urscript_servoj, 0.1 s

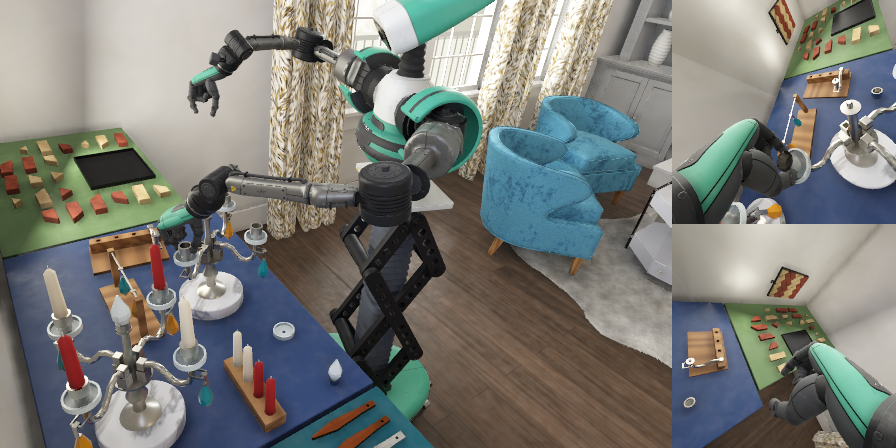R joints 109 67 -98 112 65 -86 80, 498 -302 415, 2 5 -100, 83 -56 -1, 24, tips 15 20 124, 15 74 125, 6 44 74, -10 41 66, -22 40 59. L joints 84 48 -93 85 86 -45 5, 578 173 263, -3 -3 -100, -84 54 1, 13, tips 16 -27 124, 15 -66 125, 7 -44 63, -10 -42 56, -22 -42 51. Torso joints 407. Base. Camera 562 1089 891, -29 -80 -52, -95 29 9
servoj([1.9024, 1.1648, -1.7138, 1.9620, 1.1260, -1.4961, 1.3985]) # right
rq_move(191) # right
set_thumb([0.015, 0.020, 0.124]) # right
set_index([0.015, 0.074, 0.125]) # right
set_middle([0.006, 0.044, 0.074]) # right
set_ring([-0.010, 0.041, 0.066]) # right
set_little([-0.022, 0.040, 0.059]) # right
servoj([1.4697, 0.8438, -1.6279, 1.4799, 1.4997, -0.7862, 0.0936]) # left
rq_move(221) # left
set_thumb([0.016, -0.027, 0.124]) # left
set_index([0.015, -0.066, 0.125]) # left
set_middle([0.007, -0.044, 0.063]) # left
set_ring([-0.010, -0.042, 0.056]) # left
set_little([-0.022, -0.042, 0.051]) # left
set_torso([0.407])
set_base([0.000, 0.000, 0.0000])

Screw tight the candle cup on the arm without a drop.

rq_move(192) # right
set_middle([0.006, 0.044, 0.073]) # right
set_little([-0.021, 0.040, 0.059]) # right
servoj([1.3896, 0.7801, -1.4982, 1.2882, 1.8343, -0.9134, -0.5774]) # left
rq_move(255) # left
set_thumb([0.017, -0.047, 0.118]) # left
set_index([0.018, -0.046, 0.119]) # left
set_ring([-0.010, -0.042, 0.057]) # left
set_little([-0.021, -0.041, 0.052]) # left
set_base([0.000, 0.000, -0.0003])
